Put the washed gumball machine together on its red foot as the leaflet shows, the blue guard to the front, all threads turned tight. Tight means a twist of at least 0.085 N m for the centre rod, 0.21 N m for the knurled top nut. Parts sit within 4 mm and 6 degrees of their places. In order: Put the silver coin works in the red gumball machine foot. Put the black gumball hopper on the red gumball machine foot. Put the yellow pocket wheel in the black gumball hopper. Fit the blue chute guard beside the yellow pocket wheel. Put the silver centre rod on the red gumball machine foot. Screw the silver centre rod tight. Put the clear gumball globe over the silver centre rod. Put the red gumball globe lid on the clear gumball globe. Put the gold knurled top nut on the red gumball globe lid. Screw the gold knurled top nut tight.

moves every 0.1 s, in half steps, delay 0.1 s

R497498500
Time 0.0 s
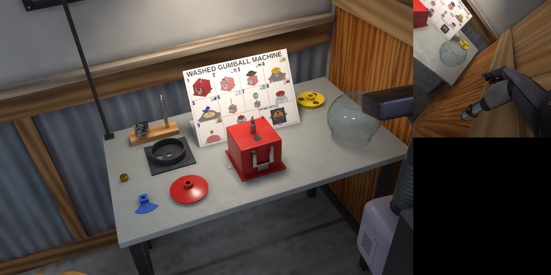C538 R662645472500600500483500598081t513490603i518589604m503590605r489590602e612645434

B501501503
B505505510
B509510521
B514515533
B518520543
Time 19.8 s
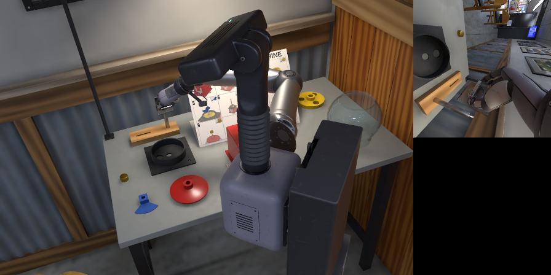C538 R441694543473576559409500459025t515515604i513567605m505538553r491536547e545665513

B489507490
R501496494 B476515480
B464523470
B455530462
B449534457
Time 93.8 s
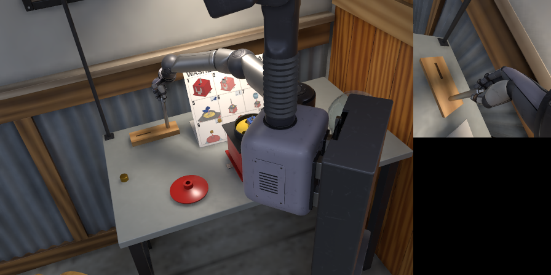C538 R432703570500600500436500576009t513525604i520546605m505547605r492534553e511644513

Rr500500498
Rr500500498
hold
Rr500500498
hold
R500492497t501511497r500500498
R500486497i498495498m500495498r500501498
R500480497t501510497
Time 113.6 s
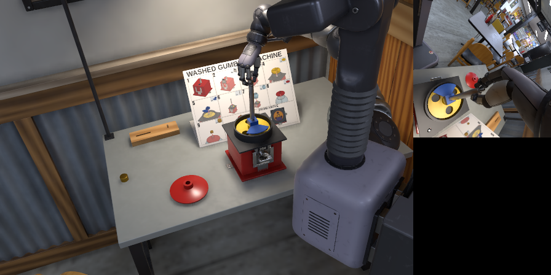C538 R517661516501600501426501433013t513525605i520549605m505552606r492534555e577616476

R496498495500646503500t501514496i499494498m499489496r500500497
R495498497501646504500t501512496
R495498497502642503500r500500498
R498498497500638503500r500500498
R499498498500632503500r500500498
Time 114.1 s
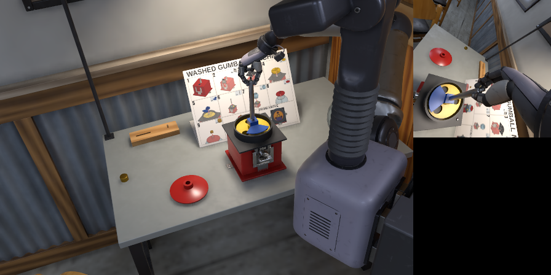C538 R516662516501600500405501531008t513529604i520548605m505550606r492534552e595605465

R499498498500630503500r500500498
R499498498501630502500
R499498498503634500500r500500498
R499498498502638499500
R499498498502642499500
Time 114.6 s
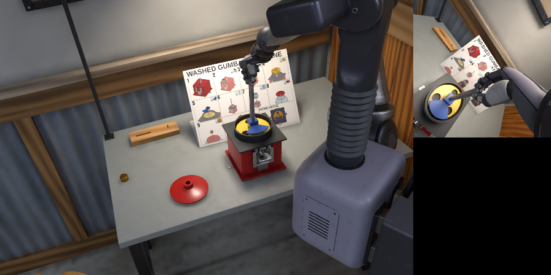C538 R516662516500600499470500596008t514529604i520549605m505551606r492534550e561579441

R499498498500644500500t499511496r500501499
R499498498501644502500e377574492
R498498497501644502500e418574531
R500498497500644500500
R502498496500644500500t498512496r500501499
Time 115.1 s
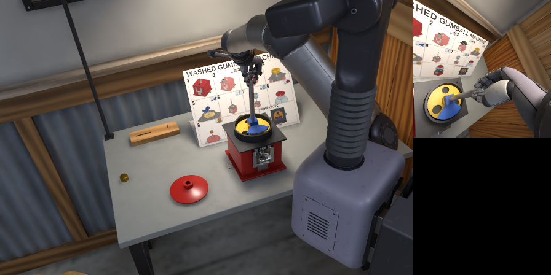C538 R516662517500600500567500574008t514528604i520548605m505550606r492535548e528590433

R502498496500644500500
R501498494500644500500
R501498494499628498500
R501498494499598498500
R501498494499564498500
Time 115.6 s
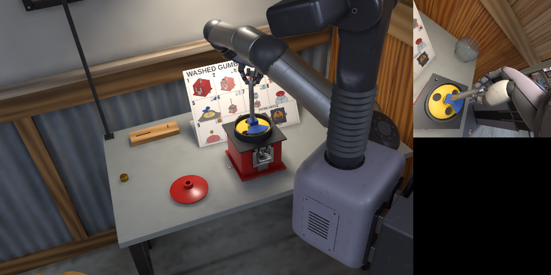C538 R516662517499600501598501479008t512528604i520548605m505550606r492536547e524609452

hold
Rt500510497i499498499m500492496r499501499
Rt500512496i499497499m500491496
hold
hold
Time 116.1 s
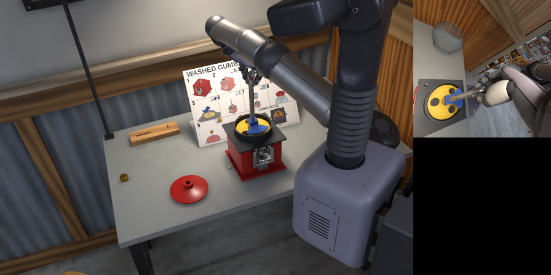C538 R517662517500600500588500453009t513528604i520548605m506550606r491536547e527616459

R499498496501496502500t500506498i500498499m500495498
R498498494501488502500t499500500i500500499m499500500
R498498494500468500500t500498500i500502500m500502500
R499498496500446500500t500497500i500503500m500503500
R498496497500412500500t500496500i500504501m500504500
R499496496500386500500i500503500e488416410
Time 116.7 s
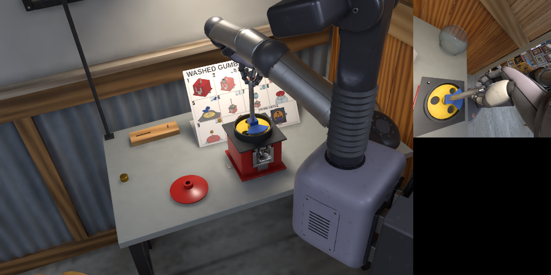C538 R516662517500600500594500466013t513526604i520550604m506552606r491536546e525612456

R499494496502368499500t500499500
R501496494502360499500i500502500m500503500r500499502
R501496494502360499500t500499500m500502499r500499504
R499498496502360499500i500502500m500501499
R500498497502360499500i500502500r500499504e583422463
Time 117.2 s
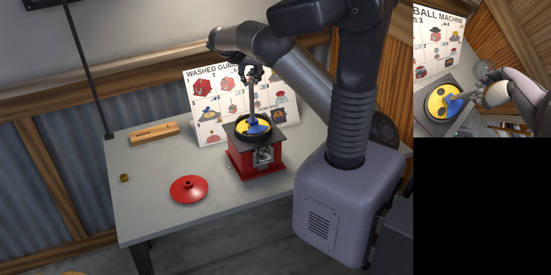C538 R516662516500600500585500553019t513524604i520554605m505556606r491536548e525595437

R500498497500360500500r501499504
R500498497500360500500i500501501r501499504
R499500496500360500500r500499504
R499500496501360502500
R498498497501360502500
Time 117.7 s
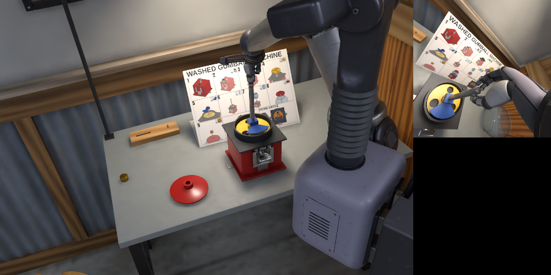C538 R517662516501600500500500600021t513523604i520556605m505556605r492534554e548580435

R500498500501362502500e719570621
R500498500500364500500
R500500500500364500500
R499500498500362500500
R503502500500360500500
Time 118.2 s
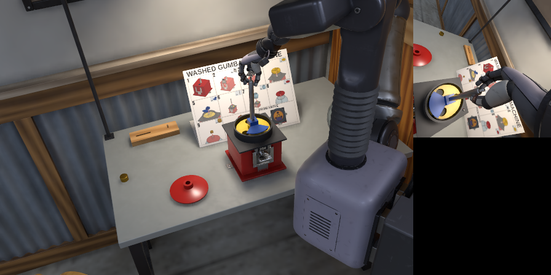C538 R516661516501600500416501554021t513523604i520556606m505556605r491534556e590595459

R506502501500360500500
R504500499500360503500
R500498497500358503500
R498496497500358503500
R498498497500360500500
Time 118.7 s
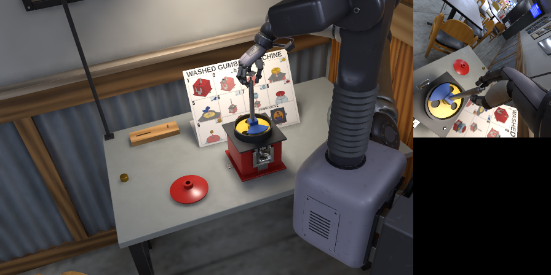C538 R517662516501600500410501457021t513523604i520556606m505556605r491534556e586615474

R496500495500384500500
R498500494500414500500
R499498496500450500500
hold
hold
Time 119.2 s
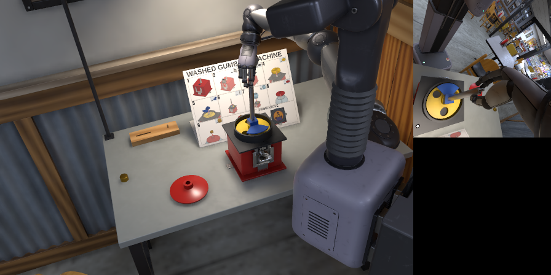C538 R516662516499600500466500406021t513523604i520556606m505556605r491534556e561620477

hold
hold
Rt500504501i500494500m500495500
R500498497500504500500
R500498497500508500500t500504500i500493500m500495500
R500498497500512500500t500506500i500493500m500495500
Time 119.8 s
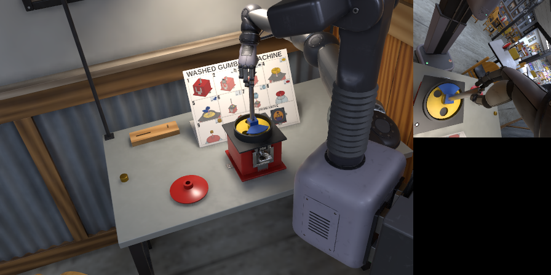C538 R516662516500600500468500405016t513525605i520552606m505553605r491534556e560620477

R500498497500526500500t500506500i500493500m500495500
R500498497500546500500t500501500i500498499m500495500
R502498496500580500500t500506498i499496498m500498499
R503498498500610500500t501512495i498494497m499496497r500500498
R502498496501632502500t502517494i498492497m499494496
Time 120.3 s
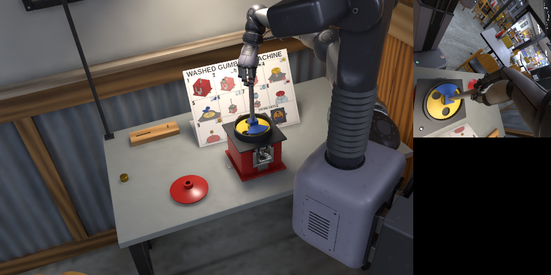C538 R516662516500600500446500416010t512526605i521548606m506550606r491534556e568618477

R500498497501640502500t503515495m499492496r500500497
R499498496500642503500
R496496495500640503500i497491497r500500498
R495496497500640503500t503513496r500500498e527404428
R496496495501640502500
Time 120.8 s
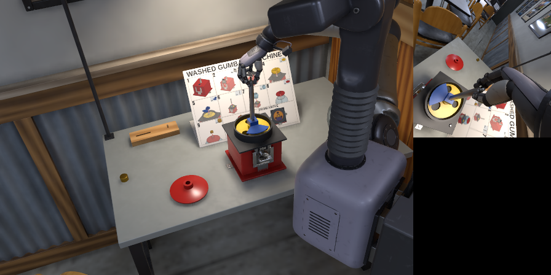C538 R517662516501600500400501498008t512529604i521547606m505550605r491534552e593610469

R498496497501638502500t504514495i498492497r500500498
R500496497501634502500
R499496498501632502500r500501498
R499496498503632500500
R499496498502636499500
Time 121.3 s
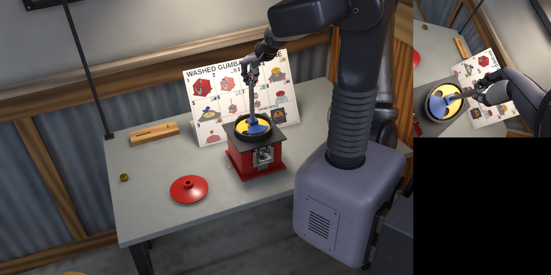C538 R516662516500600499443501582008t512529604i520548606m504550605r491534550e573582447

R499496498502638499500r500501498
R499496498502640499500e321562434
R498498497503640500500e372570476
R498498497503640500500e423564522
R500498497503640500500e452562555
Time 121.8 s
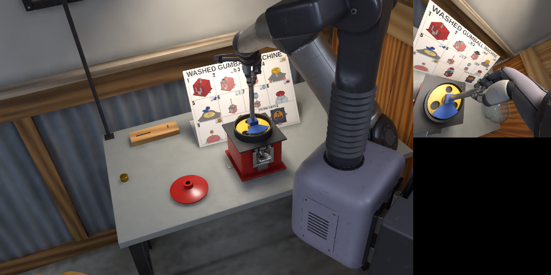C538 R516662516500600499539501592008t513528604i520548606m504549605r491535547e531587430

R500496497500642500500t501513495i498490496r500501500
R500496497500642500500
R500498497500642500500
R502498496500640500500
R501496494500620500500
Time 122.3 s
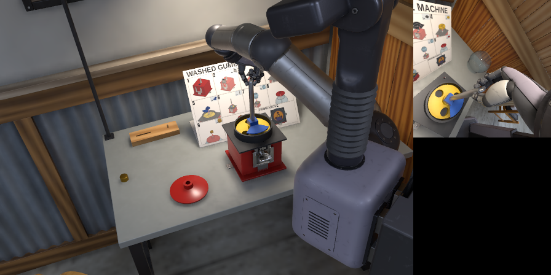C538 R516662517499600500599500515008t512528604i520547606m504550605r491536547e523602444

R501496494499592498500
R501496494499556498500
hold
hold
hold
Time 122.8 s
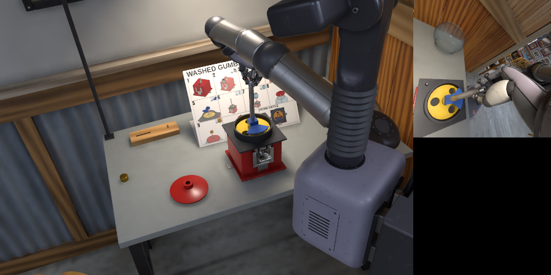C538 R516662517501600500589499454008t512528604i520547606m504549605r491536547e526615459

hold
R499496496501496502500t502509498i499495498m500496498
R499496496501488502500t500502500i500499500m500499500
R499496496501470502500t500499500i500501500m500501500
R499496496500446500500t500498500i500502500m500502500
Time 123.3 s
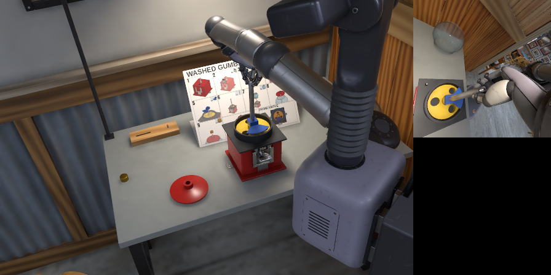C538 R516662517500600500589500455009t512527604i521548606m504550605r491536547e526615458

R498498497500414500500t500497500i500503500m500504500
R498496497500386500500t500495500i500506500m500505500r500500501e485420410
R499496496502368499500t500497500i500508499m500505500r500499504
R501496494502360499500i499506499m501503500
R501498494502360499500i499502500r500499504
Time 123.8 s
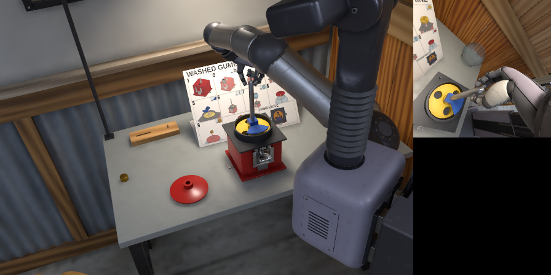C538 R516662517499600500599501515019t512523605i521554606m504555605r491536548e523602444

R501498494502360499500i499500500r500499504e559418439
R500498497502360499500r500499504
R500498497500360500500
R500498497500360500500
R499498496500360500500
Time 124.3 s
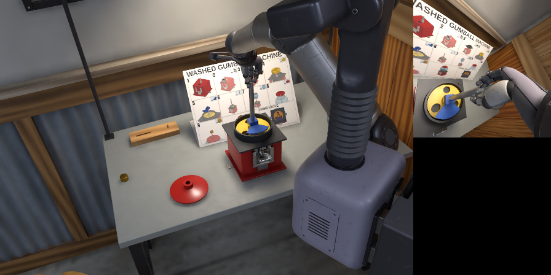C538 R516662516500600500539500592021t512522604i520556605m505556605r491534555e535585432

R499500496500360500500
R499500498501360502500
R500498500501362502500e719568621
R500498500501364502500
R499500498500364500500
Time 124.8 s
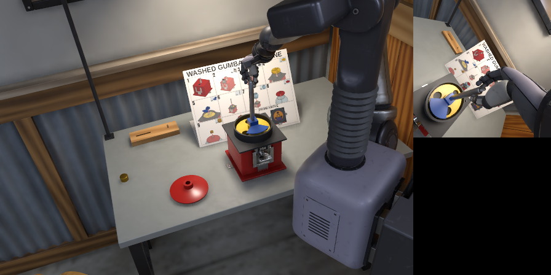C538 R516662516500600500442501582021t512522604i520556605m505556605r491534555e575583449

R499500498500362500500
R503502500500360500500
R506500501501360502500
R504500499500360503500
R500498497500360503500
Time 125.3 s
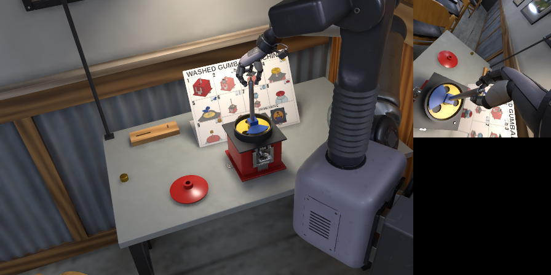C538 R516662516501600500400501496021t512522604i520556605m505556605r491534555e593611470

R498498497498358501500
R498498497500360500500
R496498495500384500500
R498498494500414500500
R501498494500450500500
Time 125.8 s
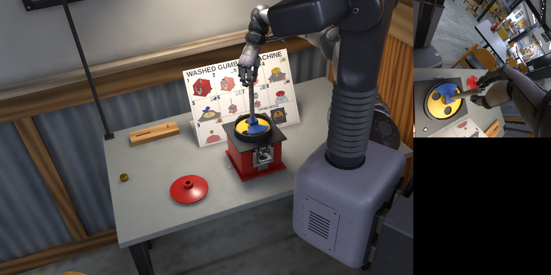C538 R517662516500600500449500414021t512522604i520556605m505556605r491534555e567618477

hold
R502498496500492500500
hold
hold
R499498498502502499500t500503500i500497500m500496500
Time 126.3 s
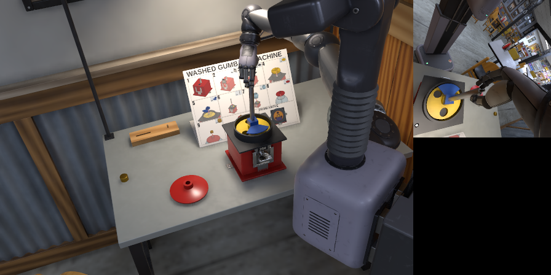C538 R517662516499600500469500405021t512522604i520556605m505556605r491534555e560620477

R499498498502504499500t500505500i500495500m500495500
R500498497500508500500m500494500
R500498497500512500500t500505500i500495500m500494500
R500498497500528500500t501500500i500495500m500494500
R500498497500546500500i500495500m500499500
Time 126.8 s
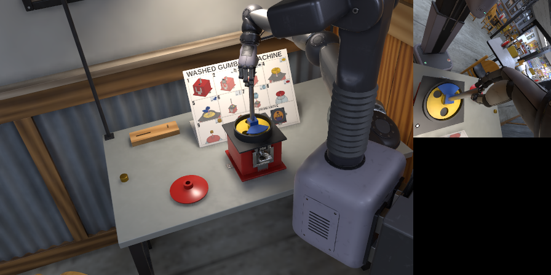C538 R516662516500600500464500407012t512526605i520551605m505550606r491534555e561620477

R500498497500580500500i500495500
R503498498500610500500t501508498i500499499m500496498
R503498498500632500500t501514496i499497498m499493497r500500498
R500498497501640502500t501517495i498494497m499490496
R499498496500640503500t501514495r500500498
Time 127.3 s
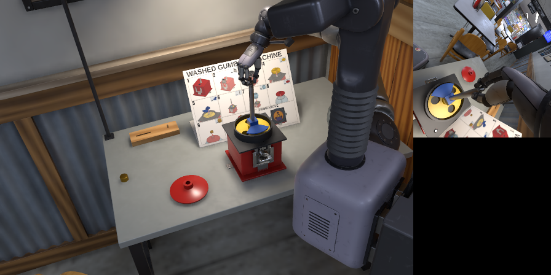C538 R517662516501600500414501450009t513528604i520549605m505550606r491534554e580615475

R496498495501640504500t501513496m500489495r500500498
R496498495501640502500i499493497r500500498
R496498495501640502500r500500498e464364409
R498498497501638502500
R500498497501634502500i499495498r500500498
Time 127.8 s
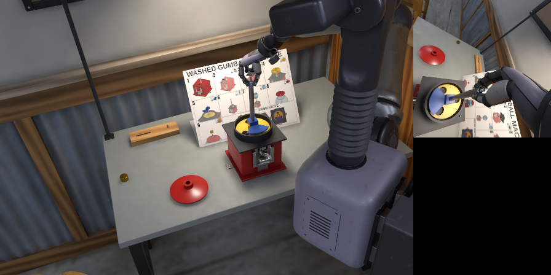C538 R516662516501600500412501547008t512528604i520547604m506550606r491534551e593600463

R500496497501632502500
R500498497501632502500
R499498498503636500500m499490495r500501498
R499498498502638499500
R498498497502640499500e319564434
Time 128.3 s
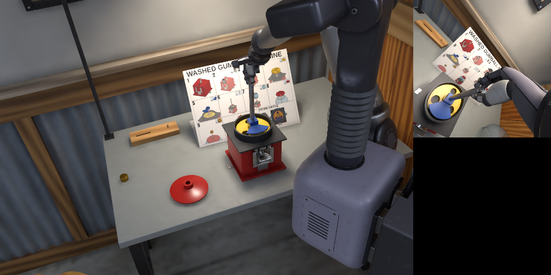C538 R516662516500600500489500599008t513529604i520549605m506550606r491535549e553579437

R496498495500640500500e373568478
R498498497501640502500t500511496i498495498r500501499e420564522
R499498498500640500500t500513495i498494498m499490495e447566552
R500498497502640499500
R500498497502642499500
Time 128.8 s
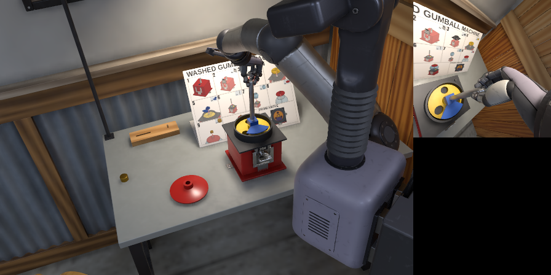C538 R516662516499600500579501562008t513528604i520548605m505550606r491536547e527592433

R501498494502642499500m500490496
R501498494500640500500
R501498494500620500500
R501498494497592500500
R501498494499556498500
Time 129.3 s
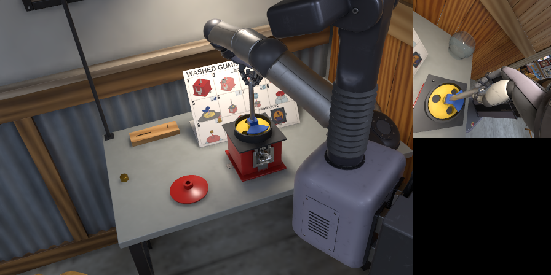C538 R516662517500600501595500469008t512528604i520548605m505550606r491536547e523610452

hold
hold
R498496494501502502500t501512497i499496499m500491496
Rt501514496i499495499
Ri499495498m500490495
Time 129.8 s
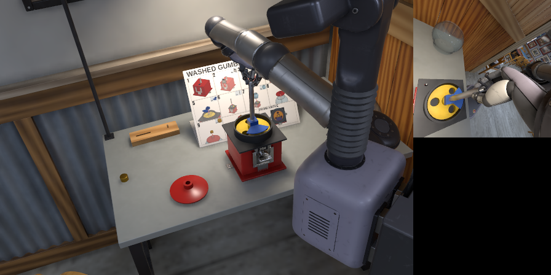C538 R516662517500600500588500453008t513528604i520548605m505549606r491536547e526616459

R499498496500498500500t500509497i499496499m500494497
R499498496500494500500t500502499i500499499m500498499
R499498496500484500500t500499500i500501500m499501500
R499498496500464500500t500498500i500503500m499502500
R499498496500440500500t500497500i500504500m500503500
R498496497500408500500t499495500i500505500m500506500r500500501e482432425
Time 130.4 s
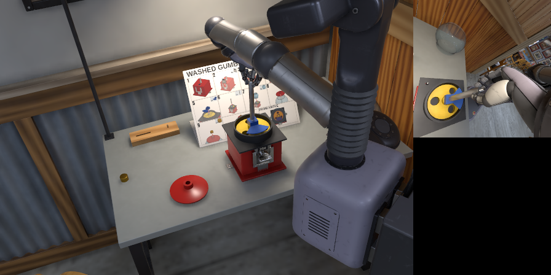C538 R516662516500600500592500460012t513526605i520550605m505551606r491536547e525614457

R498496497500382500500i500505500r500499504
R499496496500366500500t500498500m500503499
R502496496502362499500r500499504e528406409
R502496496502360499500r500499504
R499498496502360499500r500499504e576412448
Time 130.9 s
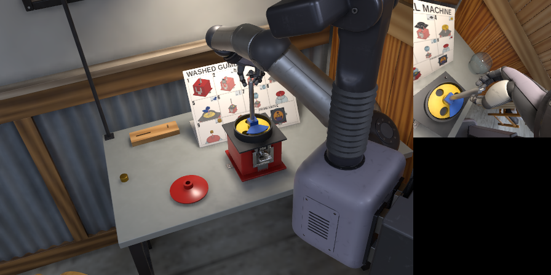C538 R516662516500600500592500538021t513522605i520556605m505556605r491535551e523598439

R499500496500358500500
R499500496500360500500
R499498496500360500500
R499498496501360502500
R499498496501360502500
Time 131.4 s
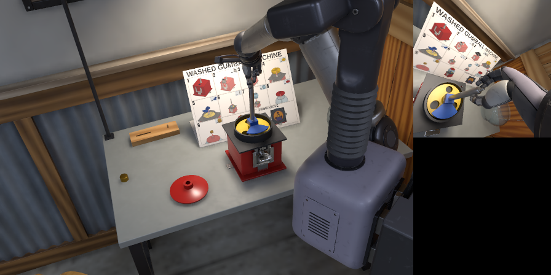C538 R516662516501600500516500599021t513522605i520556605m505556605r491534555e543582434

R500500497501360502500e716534610
R500500500500364500500e711580620
R498500501500364500500
R499500498500364500500
R502500499501362502500
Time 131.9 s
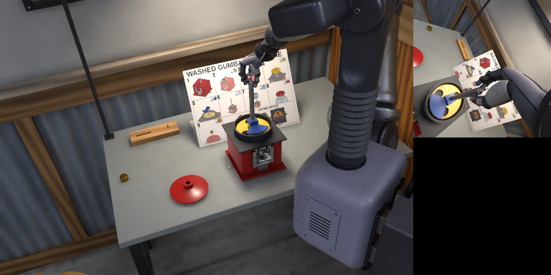C538 R516662516501600500425501566021t513522605i520556605m505556605r491534555e585590455

R506500501501360502500
R506500501500360500500
R502498499500358500500
R498498497498358501500
R498498497498358501500
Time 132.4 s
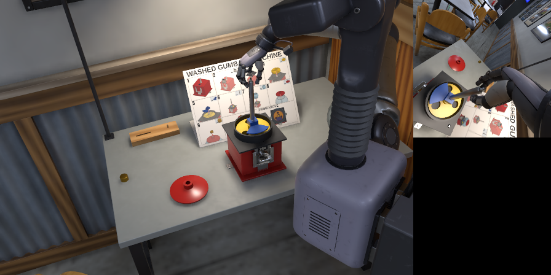C538 R517662516501600501404501472021t513522605i520556605m505556605r491534555e589614472

R498500497498366501500
R499500496498390501500
R498498494498420501500
R501496494500454500500
hold
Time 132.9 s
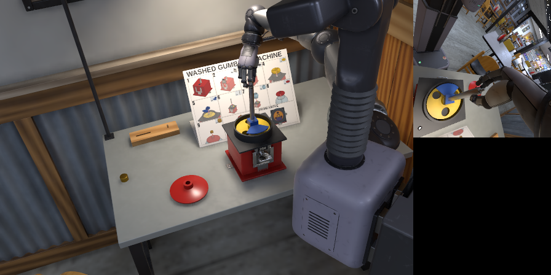C538 R516662516500600500461500408021t513522605i520556605m505556605r491534555e563620477

hold
hold
hold
Rt500501500i500499500
R499498498500502500500t500505500i500495500m500496500
R500498497500504500500
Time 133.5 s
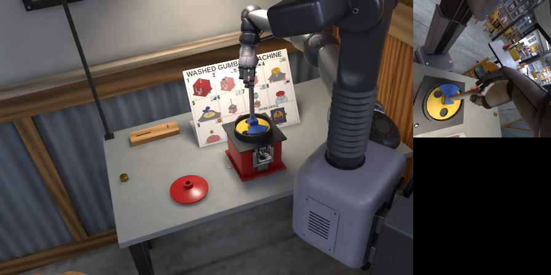C538 R516662516500600500469500405021t513523605i520556605m505556605r491534555e560621477

R500500497500508500500t500505500i500495500m500495500
R500498497500512500500t500501500i500495500m500495500
R500498497500528500500t500499500i500495500m500495500
R500498497500548500500i500495500m500495500
R500498497502580499500t500503499i499499499m500499499
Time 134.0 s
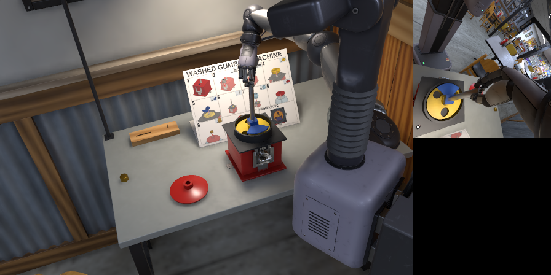C538 R516662516500600500459500409012t513525605i520549606m505550606r491534555e562620477

R503498498503610500500t501510498i499498499m500498499
R502498499501630502500t501514496i498495498m500495497r500500498
R500498497500640503500t501514495i498493497m499492496
R499498496500642503500t501512496i498492497m499491496r500500498
R496498495500642503500r500500498e585454446
